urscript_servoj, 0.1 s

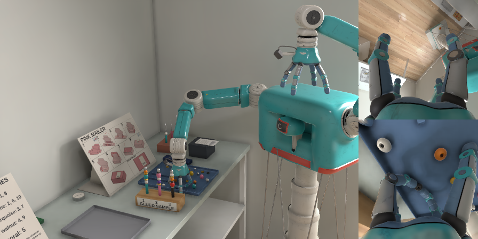R joints 73 58 -93 87 -90 62 76, 488 -317 822, 0 0 -100, -85 52 0, 12, tips 0 -13 110, 93 0 112, 0 12 110, -88 0 115. L joints 150 61 -115 65 -42 115 -46, 401 290 1399, 1 0 -100, 25 -97 1, 126, tips 0 73 123, 73 0 123, 0 -73 123, -73 0 123. Torso joints 463. Base. Camera 1399 1105 1713, -52 -80 -31, -83 55 -4
servoj([1.2756, 1.0125, -1.6250, 1.5268, -1.5785, 1.0877, 1.3225]) # right
rq_move(231) # right
set_thumb([0.000, -0.013, 0.110]) # right
set_index([0.093, 0.000, 0.112]) # right
set_middle([0.000, 0.012, 0.110]) # right
set_ring([-0.088, 0.000, 0.115]) # right
servoj([2.6183, 1.0617, -2.0138, 1.1279, -0.7258, 2.0105, -0.7955]) # left
rq_move(0) # left
set_thumb([0.000, 0.073, 0.123]) # left
set_index([0.073, 0.000, 0.123]) # left
set_middle([0.000, -0.073, 0.123]) # left
set_ring([-0.073, 0.000, 0.123]) # left
set_torso([0.463])
set_base([0.000, 0.000, 0.0000])

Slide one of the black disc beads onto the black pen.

servoj([1.2732, 1.0097, -1.6265, 1.5224, -1.5779, 1.0874, 1.3204]) # right
rq_move(255) # right
set_thumb([0.000, -0.012, 0.109]) # right
set_index([0.089, 0.000, 0.115]) # right
set_middle([0.000, 0.008, 0.108]) # right
set_ring([-0.087, 0.000, 0.116]) # right
servoj([2.6172, 1.0596, -2.0138, 1.1250, -0.7258, 2.0111, -0.7964]) # left
set_base([0.000, 0.000, -0.0005])
